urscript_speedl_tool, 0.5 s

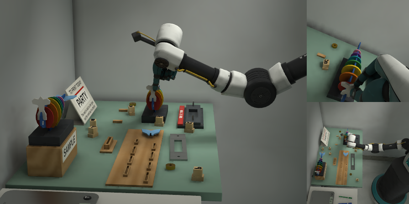R 10 395 1648, -23 97 11, 20 -6 98, 0, tips 16 40 124, 16 55 125, 7 45 64, -10 42 57, -22 42 52. Base. Camera 1326, 0 26 96, 100 0 0

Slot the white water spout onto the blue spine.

speedl(in_tool([-0.003, 0.000, 0.011, 0.00, 0.00, 0.00]), a=5)
rq_move(255)
set_thumb([0.000, 0.000, 0.000])
set_index([0.000, 0.000, 0.000])
set_middle([0.000, 0.000, 0.000])
set_ring([0.000, 0.000, 0.000])
set_little([0.000, 0.000, 0.000])
set_base([0.000, 0.000, 0.000])
